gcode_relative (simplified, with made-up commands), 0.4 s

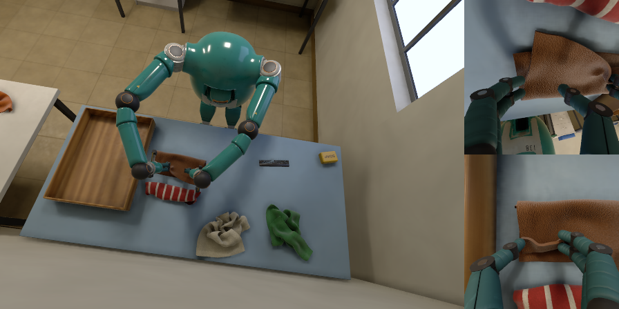R 538 -246 50, -44 2 -90, 0 100 3, 52, tips 0 -35 145, 12 34 147, -12 34 147. L 541 -55 53, -42 -22 -88, 9 -97 21, 52, tips 0 35 146, 12 -34 146, -12 -34 147. Base. Camera 864 63 1117, -38 5 -92, -12 99 10

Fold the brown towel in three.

T1 G91 G1 X-0.2 Y-1.0 Z-0.4
T2 G91 G1 X0.6 Y2.0 Z-0.6 A0.0 B0.0 C0.0 S52.7
